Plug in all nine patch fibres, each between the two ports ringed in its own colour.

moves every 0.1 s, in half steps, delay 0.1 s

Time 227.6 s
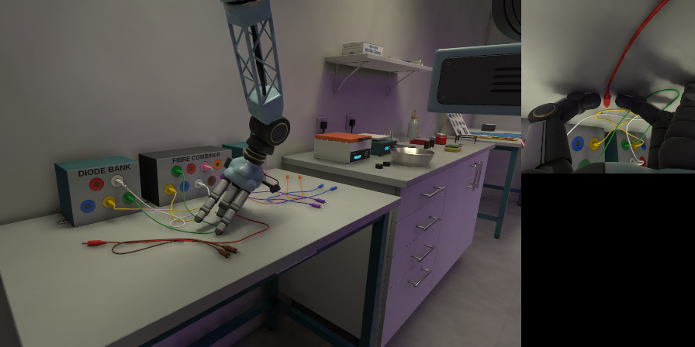C513 R479579460457590506473494404020t500477658i530624657m500521660r470622660e497419394

Rt500504500m500495500r500503497
Rt500503500m500495500
Rt500503500m500495500
Rt500503500m500495500
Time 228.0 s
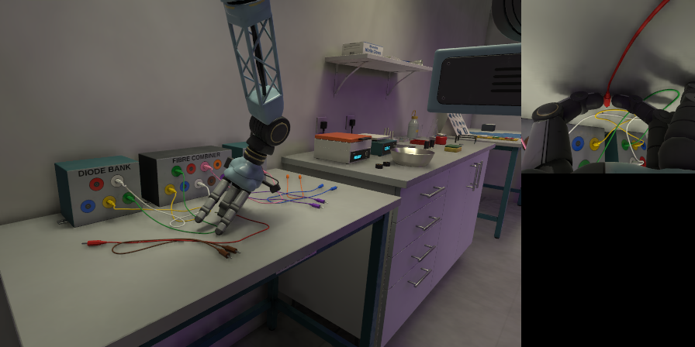C513 R479579460457590506473494404010t500481658i530624657m500515660r470621660e497419394

Rt500504500m500495500
Rt500504500m500499500
Rt500502499i500498501m500495497r500503498
Rt500502498i500497502m500493496r500501499
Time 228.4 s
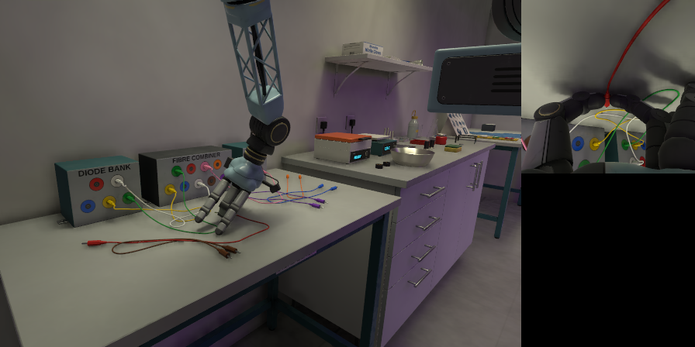C513 R479579460457590506473493404005t500484658i530624657m500512661r470621660e497419394

Ri500496504
Ri500496504r500498501
Rt500503499i500495504r500497503
Rt500504498i500496503m500493496r500496503
